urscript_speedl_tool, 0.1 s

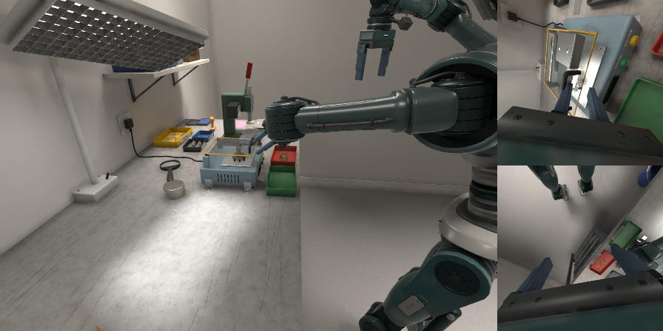R 374 110 839, 0 100 0, -81 0 -58, 110. L 19 352 858, -76 64 12, 63 77 -10, 29. Camera 476, -1 44 90, 100 3 0

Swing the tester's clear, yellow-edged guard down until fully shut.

speedl(in_tool([0.000, 0.000, 0.000, 0.00, 0.00, 0.00]), a=5) # right
rq_move(0) # right
speedl(in_tool([0.000, 0.009, 0.006, 0.00, 0.00, 0.00]), a=5) # left
rq_move(187) # left
